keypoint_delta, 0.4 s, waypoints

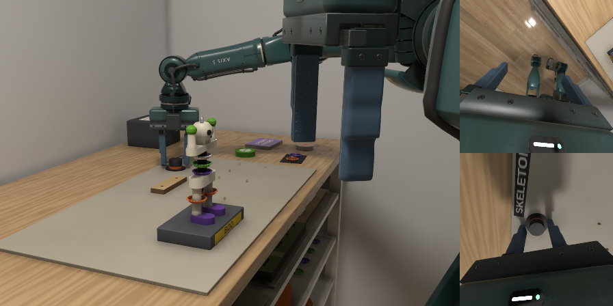R -127 286 1117, -1 100 -1, 100 1 3, 42. L 74 80 367, 0 100 0, -14 0 99, 110. Base. Camera 1165, 0 24 97, 100 0 0

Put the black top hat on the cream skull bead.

R499500500524500501480499499 L500500500500499500500499500 B500500500
